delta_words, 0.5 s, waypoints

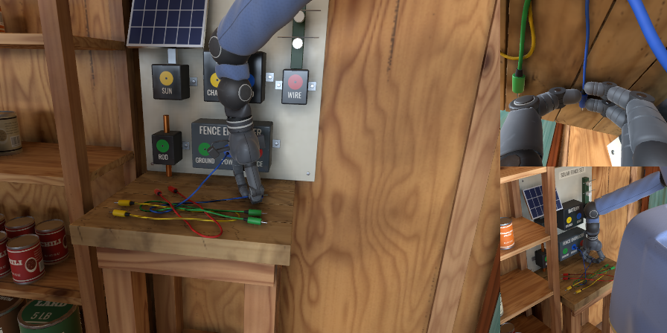R 13 319 788, 17 98 12, -25 -7 97, 4, tips 0 -15 158, 15 10 159, -15 14 160. Camera 1093, 1 29 96, 100 -2 0

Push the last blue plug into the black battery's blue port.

R up 21 near 1 ccw 3 close 4t500517489i500487493m500485492
